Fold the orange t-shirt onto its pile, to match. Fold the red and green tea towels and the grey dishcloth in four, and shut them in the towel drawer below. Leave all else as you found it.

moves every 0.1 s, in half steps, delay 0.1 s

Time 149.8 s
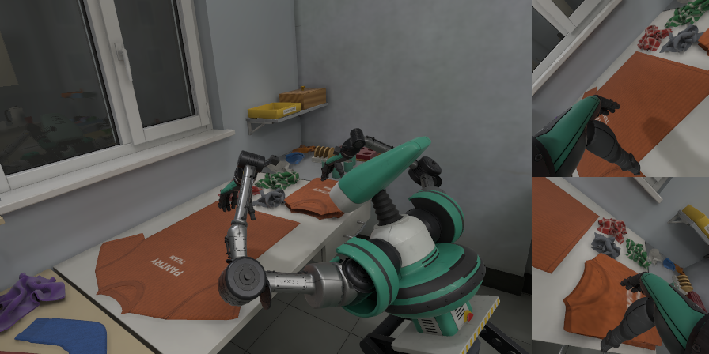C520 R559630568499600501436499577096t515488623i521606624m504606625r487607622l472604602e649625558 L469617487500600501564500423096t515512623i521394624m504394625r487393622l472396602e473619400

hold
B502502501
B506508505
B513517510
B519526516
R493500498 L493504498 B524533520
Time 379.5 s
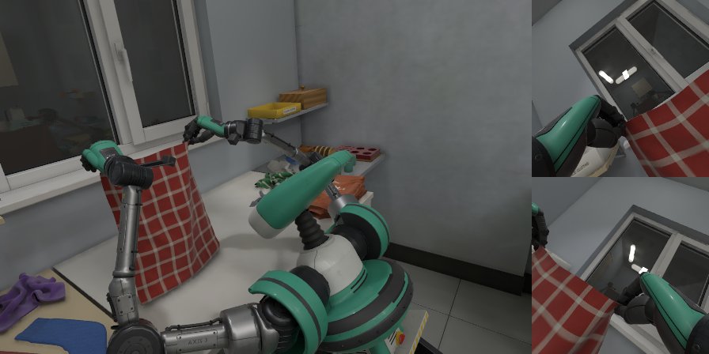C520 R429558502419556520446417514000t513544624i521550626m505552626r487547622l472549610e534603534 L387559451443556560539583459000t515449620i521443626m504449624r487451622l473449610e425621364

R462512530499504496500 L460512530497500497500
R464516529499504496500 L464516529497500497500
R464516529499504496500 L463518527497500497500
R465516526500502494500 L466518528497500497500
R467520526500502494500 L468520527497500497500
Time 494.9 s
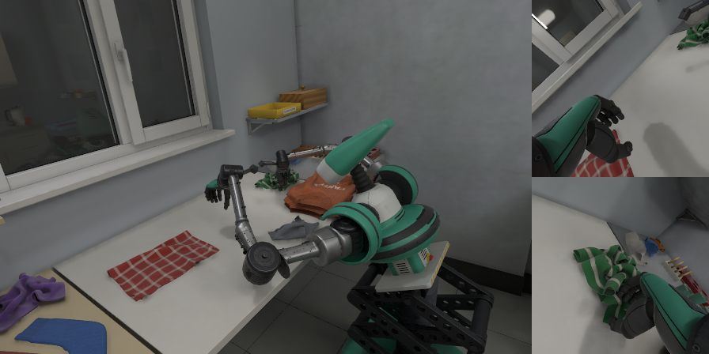C520 R504660645500600509501491600037t515521624i521573625m504573626r487573622l472575609e590613619 L445629536487597520554524419043t515482624i521424625m504424625r487423621l472421609e483634437

hold
R500500500
R500504500
R500506500
R502506499
R502506499
R500506500t500499500
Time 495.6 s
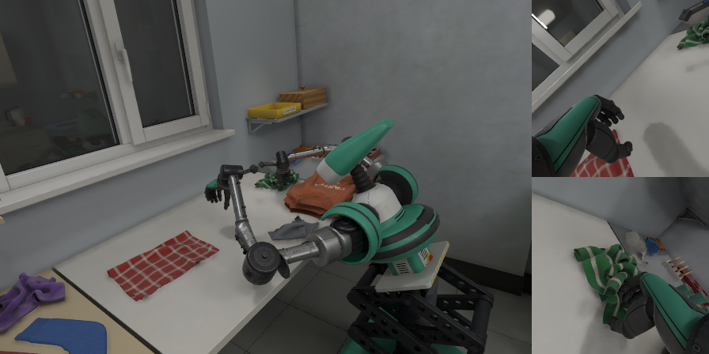C520 R504661645499600509501491600036t515522624i521573625m504573626r487573622l472575609e590613619 L445629536487597520554524419043t515482624i521424625m504424625r487423621l472421609e483634437

R500508500
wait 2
Rt500501500i500499500m500499499r500496500l500496500
R501506502t501509499i500495499m500497499r500494500l500494500
Rt501516497i500491499m500495499
Rt502518496i500491498m500494499
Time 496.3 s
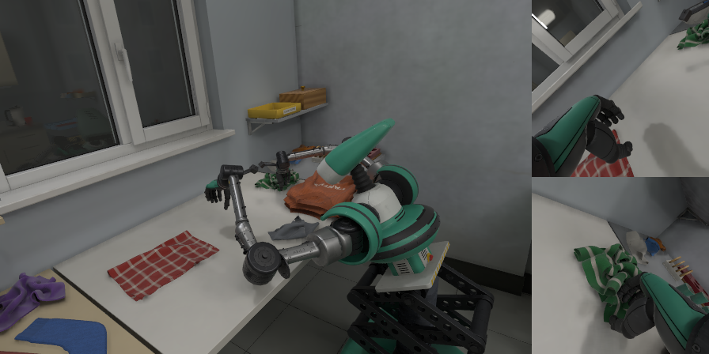C520 R504662645499600509501491600025t516529623i521568625m504570625r487568622l472570609e590613619 L445629535487597520554524419043t515482624i521424625m504424625r487423621l472421609e483634437

Rt502517495i500490498m500493499r500497500l500497500
R502502499t501509498m500494499r500496500l500496500
R501504497t499500501i500498500r500496500l500495500
Rt499494503i500501501m500499501r500496500l500496500
R500504500t499493503r500496500l500496500
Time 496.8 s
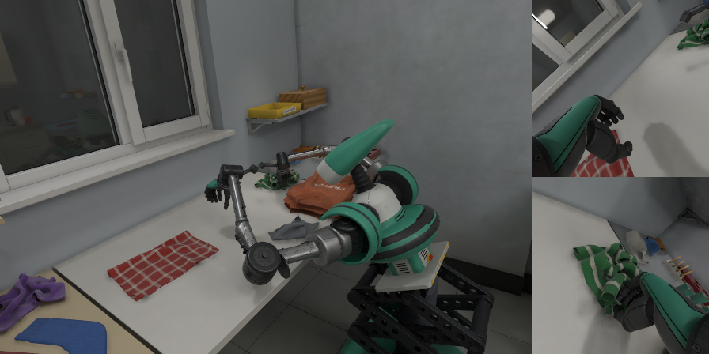C520 R504662645499600509501491600006t517541621i521561623m504563624r487563622l472564609e590614619 L445629536487597520554524419043t515482624i521424625m504424625r487423621l472421609e483634437

Rt499493502r500496500
R500506500i500501501m500500501l501497500
Rt499493502r500498500
R500508500i500501501l501500500
Rt499492503i500502501m500502501r500503500l500504500
R499508498t499490503i500504501m500504501r500507500l500507500
Rt499490502i500504500r500507500l500507500
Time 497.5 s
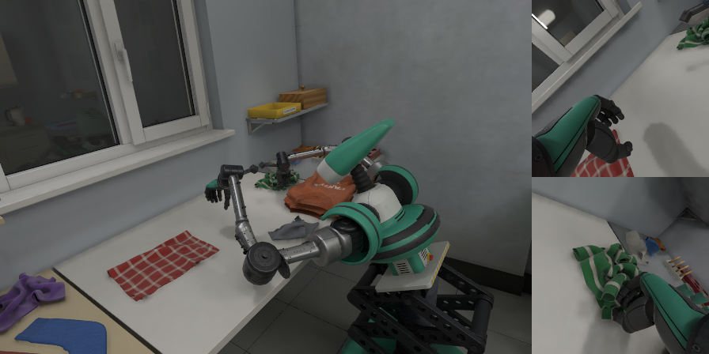C520 R504662645499600509501491600012t516537622i521564626m504563625r487562622l473565609e590614619 L445629535487597520554524419043t515482624i521424625m504424625r487423621l472421609e483634437

R500508500499500498500t499488502m500504501
R500508500t499487502
Rt499487502m500503500
Rt500487502
R502508499t500496502i500499500m500499500r500496500l500496500
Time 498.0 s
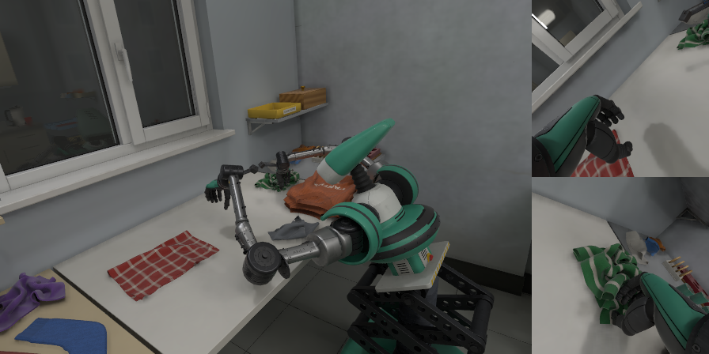C520 R504662645499600509501491600022t515530623i521567625m504568625r487567622l473569609e590614619 L445629535487597520554524419043t515482624i521424625m504424625r487423621l472421609e483634437

Rt501506499i500496499m500496499r500495500l500495500
R499508498502500499500t502516496i500491498m500494499
R500506500504500499500t503525491i499487496m500492498
R500504500t502521492i499488496m500493498r500498500l500498500
R500504500504500500500i500491497m500494498r500497500l500497500
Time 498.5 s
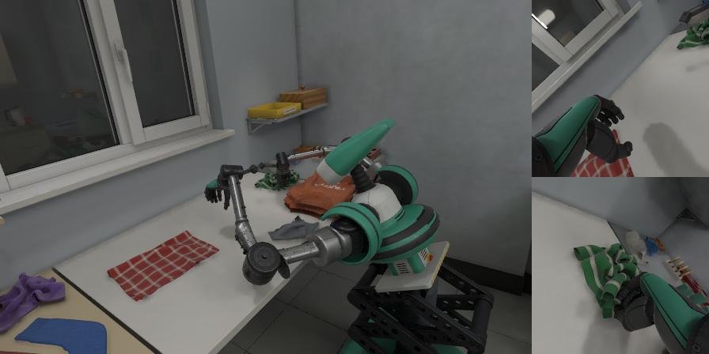C520 R504662645500599510501490599000t516546619i520559623m504559623r487561622l473564609e590614619 L445629536487597520554524419043t515482624i521424625m504424625r487423621l472421609e482634437

R502504499504500500500t502513495i500489497m501496499r500497500l500496500
R502504499504500500500m501497499r500497500
Rt502513494i499487496m500497500r500497500l500497500
R500506500504500499500t502514494m500497500r500497500l500497500
R500506500504500499500t502514493i499486495m500497500
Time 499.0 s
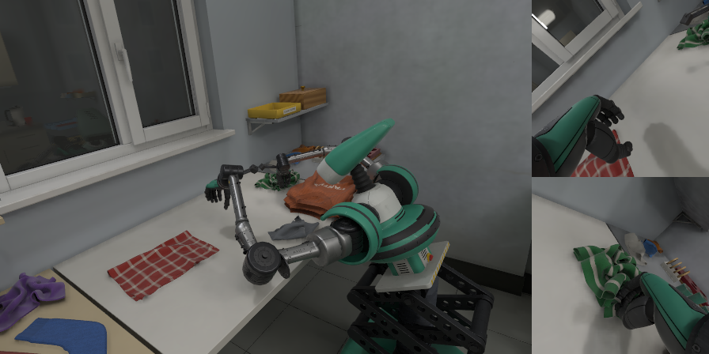C520 R504663645499599514501486599000t516547620i521560624m504555622r487557622l473558609e590613619 L445629535487597520554524419043t515482624i521424625m504424625r487423621l472421609e483634437

Rt502515493i499485495r500498500l500498500
R501508502502500499500m500497499r500498500
Ri500484495l500499500
Rt503516492r500498499l500499500
R503506501i500484494m500497499l500499500
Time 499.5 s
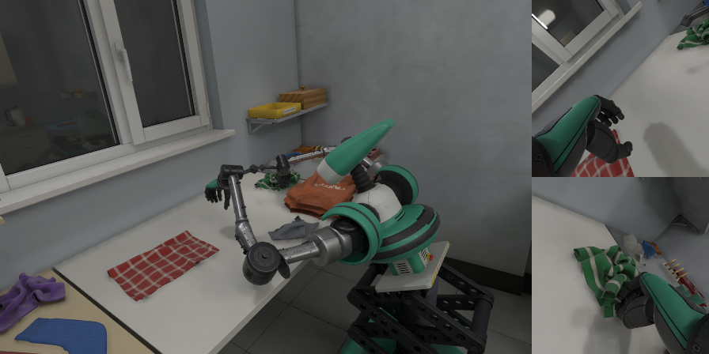C520 R504662645500599516501484599000t516547620i521559625m504553622r487554622l473556609e590613619 L445629535487597520554524419043t515482624i521424625m504424625r487423621l472421609e483634437

Ri499484494l500499500
Rr500499500l500499500
Rl500499500
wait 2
R498494501502498499500
R496480500504496499500
R492458497506492500500t503517492
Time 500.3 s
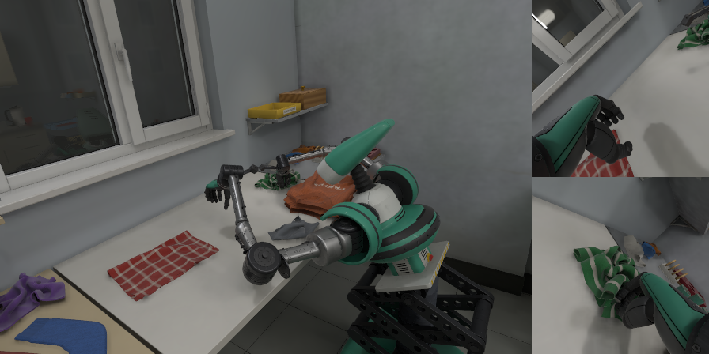C520 R503661645500598518499482598000t516548620i521559625m504552622r487553621l472555609e590613619 L445629536487597520554524419043t515482624i521424625m504424625r487423621l472421609e482634437

R492440495509488501500i499483494
R490426491511484500500r500499500l500499500e507472491
R486420491513482501500m500497499e508468488
R482420488516478502500e510466488
R480424486519476504500i498482493e513470489
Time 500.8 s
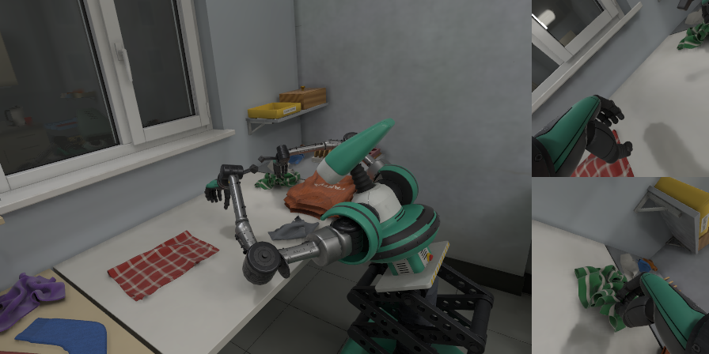C520 R500643643496596528485472595000t516549620i522559626m504552623r487552621l472554609e592606616 L445629536487597520554524419043t515482624i521424625m504424625r487423621l472421609e483634437

R480422486519474505500t503517492l500499500
R479424485519474505500r500499500e515488499
R479424485519474505500m501497499e512498504
R481426484518474508500t503517491m501496499e512506508
R481426484518474508500e509506507
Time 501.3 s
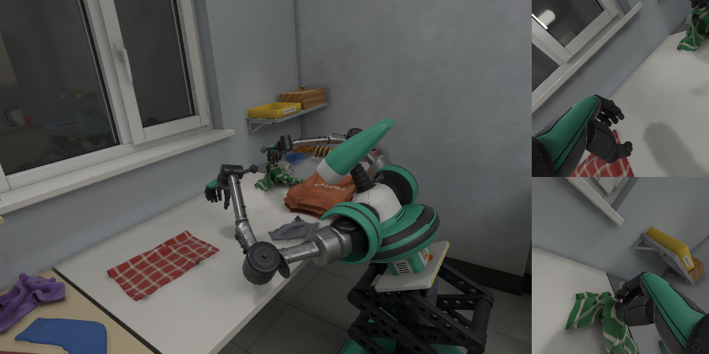C520 R494623639484590541466456583000t516549620i523559626m505552623r487551621l472553609e595603616 L445629536487597520554524419043t515482624i521424625m504424625r487423621l472421609e483634437

R480424482519476510500i497481493e510498503
R481422477517476511500r500499500l500499500e508502503
R484420474517476511500e508502503
R485424473517476511500t503518491m500496498
R484422470518476512500
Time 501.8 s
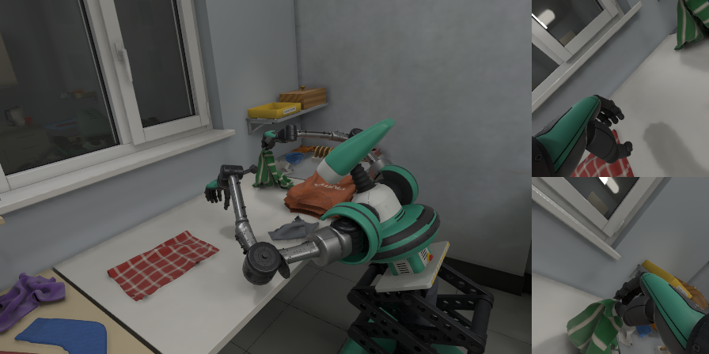C520 R489603634467580549454441566000t516549621i523559626m505551623r487550621l472552609e597603617 L445629536487597520554524419043t515482624i521424625m504424625r487423621l472421609e483634437

R485422467518476514500e503504503
R487420466517476515500
R488424468514476514500i496481492
R487420466514478514500
R488422464512478515500
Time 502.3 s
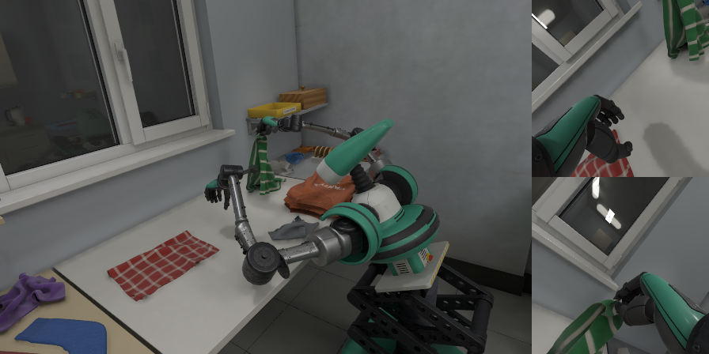C520 R485582625447568551450427547000t514549621i521559626m504551624r487550621l472552609e597602616 L445629536487597520554524419043t515482624i521424625m504424625r487423621l472421609e482635438

R488424464510480515500m500495498e492498497
R491426465510480515500e490500497
R490426463510480515500e491494493
R492426462508482514500i500480492r500499500l500499500e494488490
R494424457508482514500e492484486
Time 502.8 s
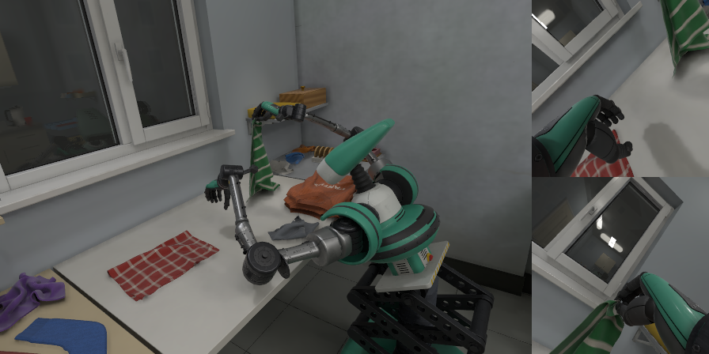C520 R481563616431557545453418532000t514549621i521559626m504551624r487550621l472552609e595600614 L445629536487597520554524419043t515482624i521424625m504424625r487423621l472421609e482635437

R496424456509482513500e489488487
R496428456509482513500e479498489
R498434460507484512500t503519490e479498489
R497446465504488511500e485494489
R500456472504490509500
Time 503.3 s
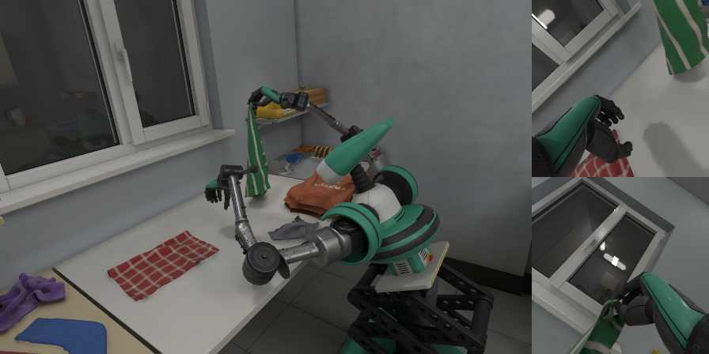C520 R480545605420546538458411520000t515549621i523559626m504550624r487549621l472551609e591598611 L445629536487597520554524419043t515482624i521424625m504424625r487423621l472421609e482634437

R500468478503492507500
R501484491
R499496498501500502500
hold
hold
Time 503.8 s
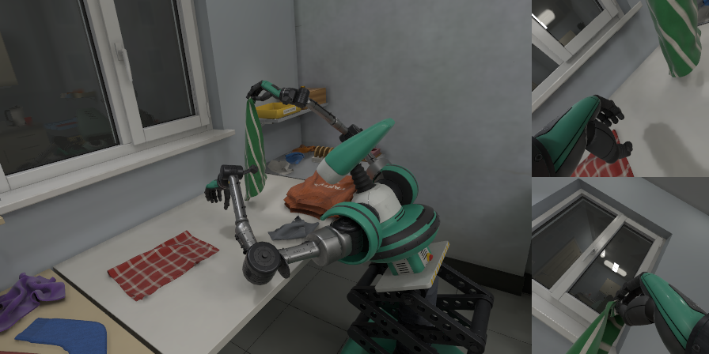C520 R480541602417543536461410517000t515549621i523559626m504550624r487549621l472551609e590597610 L445629536487597520554524419043t515482624i521424625m504424625r487423621l472421609e483634437

R502498499
hold
hold
hold
hold
